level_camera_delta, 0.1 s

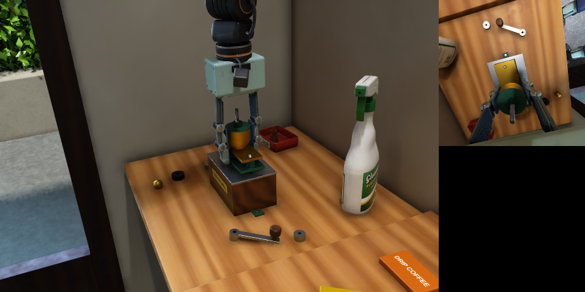R 12 362 746, -1 100 -1, -93 -1 -36, 48. Base. Camera 466, -3 43 90, 100 7 0

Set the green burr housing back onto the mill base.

R500502500500500500489
